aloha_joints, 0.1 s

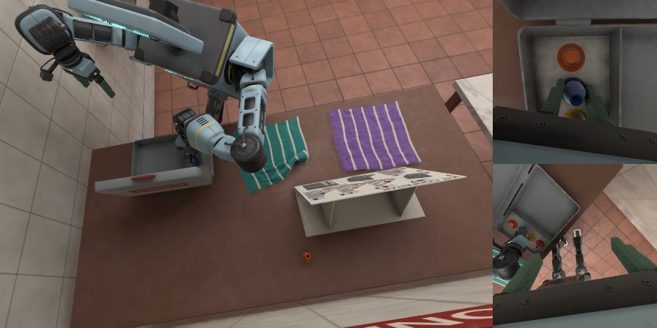R joints 162 36 -88 100 -51 108 -109, 402 -158 1178, 0 0 -100, 0 -100 0, 110. L joints 123 30 -103 135 66 -92 126, 392 119 837, 33 11 -94, 33 -95 0, 33. Torso joints 353. Base. Camera 681 638 1816, -33 -29 -90, -46 88 -11
[2.147, 0.530, -1.801, 2.361, 1.153, -1.600, 2.192, 0.30, 2.831, 0.626, -1.540, 1.752, -0.889, 1.882, -1.895, 1.00, 0.353, 0.000, 0.000, 0.000]

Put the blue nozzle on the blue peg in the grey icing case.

[2.147, 0.531, -1.802, 2.362, 1.152, -1.599, 2.192, 0.21, 2.830, 0.626, -1.540, 1.753, -0.889, 1.881, -1.895, 1.00, 0.353, 0.000, 0.000, 0.000]
